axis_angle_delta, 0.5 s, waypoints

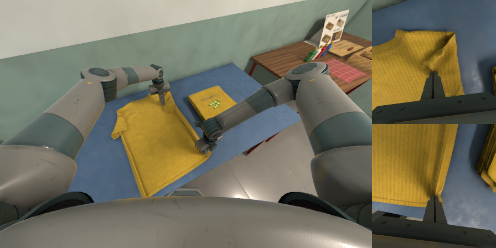R 393 -109 27, 0 0 -100, 51 -86 0, 2. L 772 171 29, 1 -1 -100, 32 -95 1, 2. Base. Head 0 56. Camera 128 0 713, 56 0 -83, 0 -100 0

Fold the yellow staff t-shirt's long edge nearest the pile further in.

right position: -1.6 2.6 0.6; rotation: 0.33 0.88 0.33 0.1; gripper: 0.0
left position: -2.7 2.9 0.7; rotation: 0.01 0.08 1.00 5.9; gripper: 0.0
base: 0.0 0.0 0.0
head: 0.1 0.0
